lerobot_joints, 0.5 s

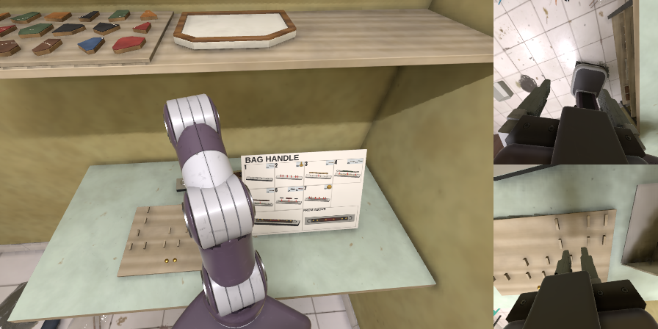R joints 43 19 39 102 0 20 10, 304 -417 76, 1 -1 -100, -80 -59 0, 22. L joints 5 4 31 108 0 37 -5, 381 218 182, 0 0 -100, 0 -100 0, 94. Torso joints 732. Base. Head -64 47. Camera -23 -73 788, 30 -62 -73, -90 -44 0
{"right_j1.pos": 43.2, "right_j2.pos": 18.9, "right_j3.pos": 38.6, "right_j4.pos": 102.2, "right_j5.pos": 0.3, "right_j6.pos": 19.7, "right_j7.pos": 10.1, "right_grip.pos": 23, "left_j1.pos": 5.3, "left_j2.pos": 4.2, "left_j3.pos": 31.4, "left_j4.pos": 107.7, "left_j5.pos": -0.1, "left_j6.pos": 36.8, "left_j7.pos": -5.3, "left_grip.pos": 100, "t1.pos": 732.0, "forward.pos": 0.0, "left.pos": 0.0, "turn_left.pos": 0.0, "pan.pos": -63.8, "tilt.pos": 46.7}

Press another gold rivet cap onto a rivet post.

{"right_j1.pos": 43.2, "right_j2.pos": 12.7, "right_j3.pos": 47.3, "right_j4.pos": 114.5, "right_j5.pos": 1.2, "right_j6.pos": 5.4, "right_j7.pos": 9.3, "right_grip.pos": 23, "left_j1.pos": 5.3, "left_j2.pos": 4.2, "left_j3.pos": 31.4, "left_j4.pos": 107.7, "left_j5.pos": 0.0, "left_j6.pos": 36.7, "left_j7.pos": -5.4, "left_grip.pos": 100, "t1.pos": 732.0, "forward.pos": 0.0, "left.pos": 0.0, "turn_left.pos": 0.0, "pan.pos": -63.8, "tilt.pos": 46.7}
